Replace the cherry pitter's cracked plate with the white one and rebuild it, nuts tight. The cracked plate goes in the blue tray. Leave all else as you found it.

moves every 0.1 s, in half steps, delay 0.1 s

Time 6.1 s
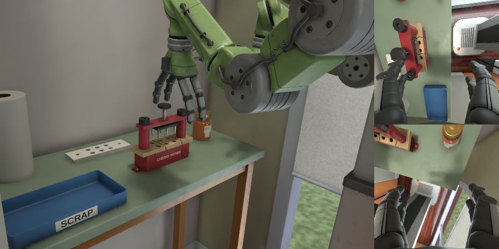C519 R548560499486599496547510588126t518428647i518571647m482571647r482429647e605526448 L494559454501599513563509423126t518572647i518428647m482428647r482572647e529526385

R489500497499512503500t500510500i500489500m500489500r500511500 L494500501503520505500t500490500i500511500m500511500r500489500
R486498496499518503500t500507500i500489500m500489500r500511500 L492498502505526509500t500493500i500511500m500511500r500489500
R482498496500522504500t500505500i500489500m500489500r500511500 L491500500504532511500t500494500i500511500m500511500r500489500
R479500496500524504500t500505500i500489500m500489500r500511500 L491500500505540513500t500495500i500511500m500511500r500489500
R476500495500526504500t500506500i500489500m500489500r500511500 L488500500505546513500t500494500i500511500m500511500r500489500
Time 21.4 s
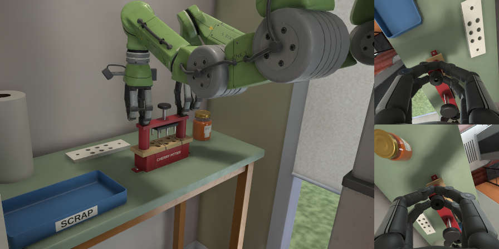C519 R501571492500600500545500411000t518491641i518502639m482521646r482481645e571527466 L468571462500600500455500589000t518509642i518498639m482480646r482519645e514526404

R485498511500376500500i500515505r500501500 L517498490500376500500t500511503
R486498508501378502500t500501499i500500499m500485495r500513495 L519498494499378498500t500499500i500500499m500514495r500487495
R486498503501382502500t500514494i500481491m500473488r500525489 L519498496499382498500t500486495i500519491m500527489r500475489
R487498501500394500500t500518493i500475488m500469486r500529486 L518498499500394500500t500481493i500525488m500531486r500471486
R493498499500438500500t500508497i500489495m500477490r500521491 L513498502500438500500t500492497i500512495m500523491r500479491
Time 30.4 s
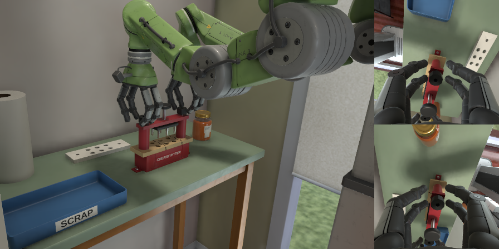C519 R500570493500600500569500427035t518474646i518525646m482527647r482474647e570529466 L468570462500600499432501573036t518526647i518474646m482474647r482526647e515524403

R508498482500622500500t500502501i500498501m500497500r500503500 L495498516500622500500t500497500i500502500m500503500r500497500
R504500482500618500500t500507501i500492501m500492500r500506500 L498498517500618500500t500492500i500508500m500509500r500492500e492492514
R500500484500606500500t500510500i500490500m500489500r500506500e495514498 L502500515502604499500t500498499i500502499m500503499r500497499e494504510
R501500490497562499500t500506500i500494500m500494500r500506500 L502498508502562499500t500491497i500513496m500514496r500486496e497506506
R502496499498510501500t500505499i500495499m500500499r500506499 L503496501501512502500t500485494i500523491m500524490r500477490
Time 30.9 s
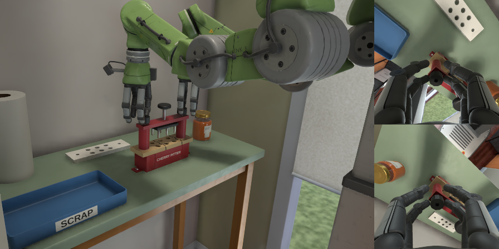C519 R501570489500600501481501402023t518480647i518520647m482522647r482478647e570534465 L467570465500600500519500598025t518520646i518479646m482478647r482521647e513522405

R502498508500454500500i500495498m500493497r500506498 L502498492501454502500t500479491i500529487m500532485r500469485
R503498514500412500500t500508497i500487495m500484494r500514495 L501498486500412500500t500485493i500521490
R500498516500388500500t500514494i500480491m500474490r500523490 L504498482500388500500t500492496i500511495
R495498516500378500500t500516493i500478489m500469487r500528487 L508496482500378500500t500499500i500502500m500522491r500478492e504514491
R493498516501376502500t500509495i500486493m500471488r500526488 L512496484500376500500t500506503i500493504m500513496r500488497
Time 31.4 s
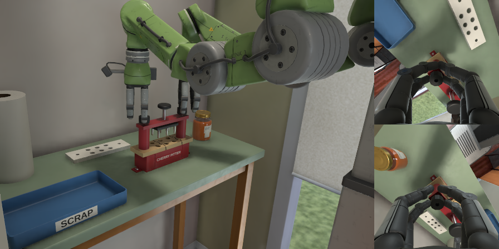C519 R501570491500600500524500403000t518491644i518506643m482521647r482481647e571531466 L467570463500600500476500597000t518508641i518497639m482480646r482519645e514525404

R490498515501376502500t500502499i500497499m500480493r500517493 L515498487500376500500t500512504i500484506m500503499r500498500
R488496511501378502500t500492503i500512505m500494499r500505500 L517498490500376500500
R484496509500376500500t500492503m500493499e493488504 L519498494500376500500t500499499i500500499m500515495r500486495e506510494
R484498504500382500500m500491499r500507500e490498503 L520498498500382500500t500486494i500519491m500527488r500474488e506498494
R487500501500396500500t500493501i500509502m500494499r500504499e490504503 L519498501499396498500t500482492i500525487m500532485r500470485e505494497
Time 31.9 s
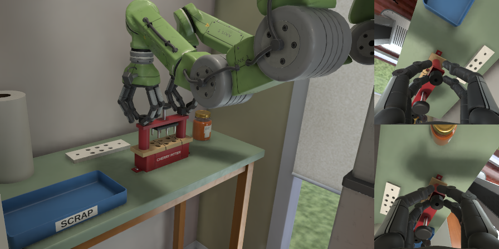C519 R498569494500600500598500479008t518487645i518511645m482521648r482480648e568525467 L471570460500600500402500521018t518518645i518484645m482479646r482520646e516529402

R493500499500438500500t500490501i500511501m500500499r500498499 L510498501500438500500t500492497i500512495m500523490r500478491e502496499
R500500500500480500500i500510500m500502498r500496498 L504498503500480500500t500509503i500490504m500507497r500493497
Rt500494500m500502498r500496498 L501498502500502500500t500517505i500478507m500496500r500505500
Rm500502498r500496498 Lt500517505i500478507m500495501r500507501
Rm500503500r500498500 Lm500495501r500507501
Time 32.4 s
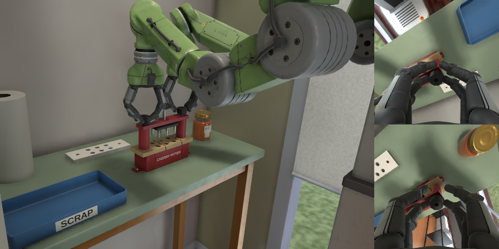C519 R496569494500600500597500526032t518476647i518524647m482522646r482477646e566524468 L473570460500600500403500474010t518515644i518489643m482479646r482520646e517529401

R502498499 Lt500504501r500504501
R502498499501508502500 L501498497500508500500i500498500m500499500r500501500
R509498500501546502500 L495498496500544500500
R515498498500588500500 L489498497500586500500t500499500r500499500
R519498496500612500500 L487500501500612500500
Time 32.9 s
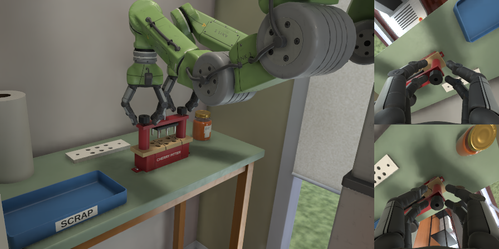C519 R497569494500600500600500505035t518475646i518525646m482525646r482475646e567526468 L472569460500600500400500495036t518526647i518474647m482474647r482526646e517527401

R519500494500620500500 L484500504500620500500
R519500489500622500500e511512496 L484498509500622500500e494488506
R515500487500624500500 L488498511501624502500e492482509
R511500482500624500500 L494500515500624500500e492482511
R508500482500622500500t500502500i500498500m500498500r500502500 L495498516500624500500t500497500i500503500m500503500r500497500e491486512
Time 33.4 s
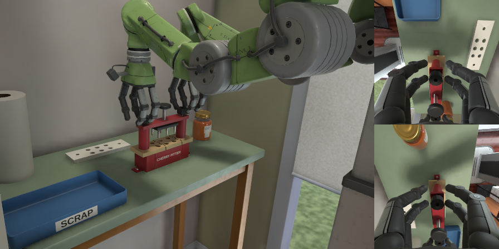C519 R501569493499600501560501420035t518475646i518525646m482525646r482475646e570530466 L468570462500600500440500580035t518525647i518474647m482474647r482525647e515523403

R504498482500618500500t500508500i500492500m500492500r500508500e497512499 L498496517502618499500t500492500i500508500m500509500r500492500e492496514
R500498484497604499500t500502500i500497500m500498500r500503500e497498499 L502498515502604499500t500498499i500503499m500503499r500497499e494498510
R501498490497562499500t500508497i500488496m500487496r500512496 L502498508501562502500t500491497i500514496m500514496r500486496
R503500498500512500500t500513494i500479491m500477490r500521491 L500500500501512502500t500485493i500522490m500524489r500477490
R501500506500454500500t500519491i500472486m500469485r500529486 L501498493500454500500t500479491i500529486m500532485r500469485
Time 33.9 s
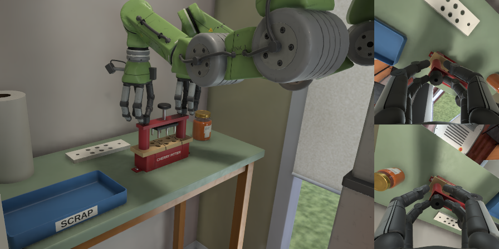C519 R501569488500600500473500404024t518480646i518520646m482522647r482480646e570533465 L467570466500600500527500596023t518520646i518481645m482478646r482521646e513521405

R501498513500412500500t500514494i500480490 L501498486500412500500t500485493i500521489
R500496516500388500500t500507497i500490495 L504496482500388500500t500495498i500508497m500527488r500474488
R496496518501380502500t500500501i500500501m500479492r500519493 L508496482500380500500t500502501i500498502m500518494r500483494
R493496516501376502500t500493503i500509505m500489497r500509497 L511498482500376500500t500509503i500488505m500507498r500493498e508518489
R490496515501376502500t500487505i500517507m500498500r500499501 L514498485500376500500t500512504i500485506m500503499r500498500
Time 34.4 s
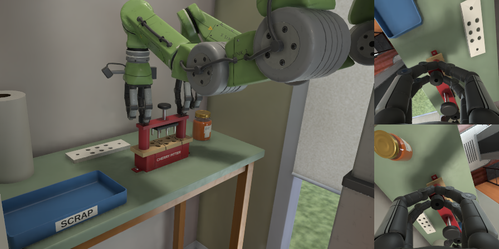C519 R501570492500600500545500411000t518491641i518503639m482521645r482481645e570529466 L468570462500600500455500590000t518508642i518496640m482480646r482519646e514525404

R488498511500376500500t500489503i500516505 L517498490500376500500t500506502i500492503m500509497r500493498
R486498508500378500500t500501499i500499499m500486495r500512496 L519498494500376500500t500492497i500510496m500521492r500480492e507516496
R484498504500382500500t500515494i500481491m500474489r500524489e493486504 L520498498500382500500t500482492i500524487m500532485r500469485e507506496
R487498501501394502500t500518492i500475488m500470486r500529486e492498502 L518498499499394498500t500484493m500531485e505496497
R493498499501438502500t500507497i500489495m500478491r500521491e496506500 L512498500499438498500t500496499i500507497m500523491r500478491e502494499
